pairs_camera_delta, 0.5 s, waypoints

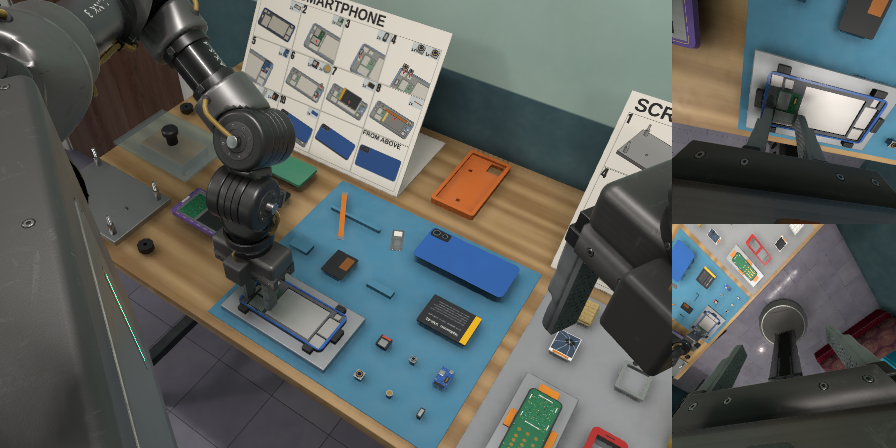R 163 93 330, 1 69 73, 43 65 -62, 110. L -117 108 932, 1 69 73, 82 41 -40, 32. Base. Camera 787, -1 -69 -73

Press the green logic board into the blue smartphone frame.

R: position x=+0 y=+0 z=+0 | L: position x=+3 y=-5 z=+4 grip=-24 | base forward=+0 left=+0 turn_left=+0.0
